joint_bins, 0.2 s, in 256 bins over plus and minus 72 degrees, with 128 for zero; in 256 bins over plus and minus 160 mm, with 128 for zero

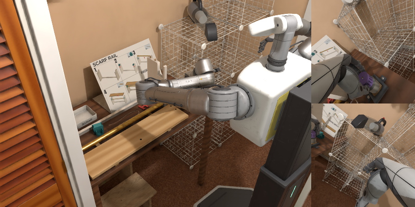R joints 35 139 -81 130 -33 6 139, 355 -512 240, 0 0 -100, 100 0 0, 104, tips 9 -10 133, 25 112 135, 7 113 135, -11 113 131. L joints 69 24 -84 117 30 -88 95, 532 -95 101, 0 0 -100, -97 25 0, 31, tips 15 -28 133, 25 -77 135, 6 -75 135, -12 -74 132. Torso joints 709. Base. Camera -406 933 1107, 61 -49 -63, -63 -77 -1

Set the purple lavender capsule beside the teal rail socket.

128 128 128 128 128 128 128 255 128 128 128 128 128 128 128 128 128 128 128 128 131 129 132 131 132 125 127 41 127 129 129 128 127 128 128 128 128 128 129 128 129 128 128 128
